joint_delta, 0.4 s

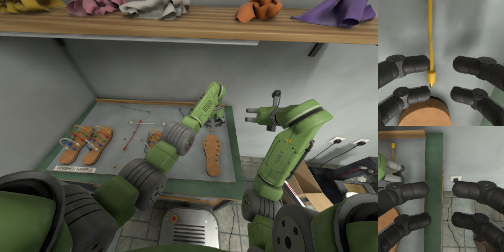R joints 16 -22 74 100 140 137 -150, 516 -273 253, 70 0 -71, 0 -100 -1, 21, tips 19 -18 131, 18 19 131, -18 19 131, -18 -19 131. L joints -28 48 29 20 147 114 -94, 617 -116 50, 1 -10 -99, 9 -99 10, 21, tips 18 18 131, 18 -19 131, -18 -19 131, -18 18 131. Torso joints 648. Base. Camera 109 3 669, 62 4 -78, 6 -100 0

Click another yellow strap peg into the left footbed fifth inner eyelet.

R500500500500500500500501t500500500i500500500m500500500r500500500 L506482486512513474506501t500500500i500500500m500500500r500500500 B500500500
